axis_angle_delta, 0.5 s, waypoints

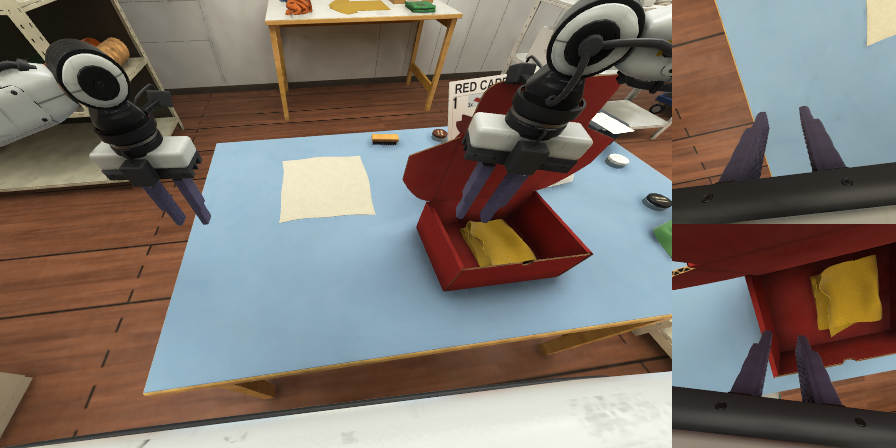R 408 -282 157, 0 0 -100, -33 -94 0, 31. L 486 248 112, 0 0 -100, -6 -100 0, 40. Base. Head -6 52. Camera 145 -7 487, 62 -6 -78, -10 -100 0

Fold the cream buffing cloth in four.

right position: -0.5 6.3 0.3; rotation: 0.03 -0.01 -1.00 9.6
left position: 0.1 -0.2 0.0; rotation: -0.05 -0.01 -1.00 1.0
base: 0.0 0.0 0.0
